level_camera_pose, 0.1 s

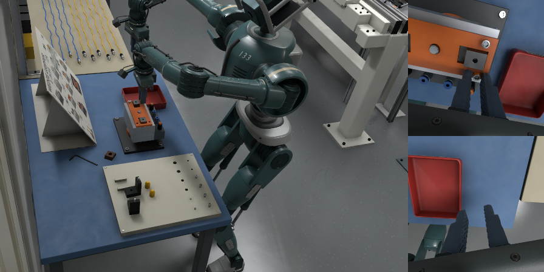R -144 991 1641, -1 100 -1, -60 0 80, 24. L -91 1050 1406, 1 100 0, -34 1 94, 14. Base. Camera 1155, 9 65 76, 99 -13 0
R464748660499600499440500580024 L477762601501600500466501594014 B500500500

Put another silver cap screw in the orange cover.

L478757600501600500465501594014
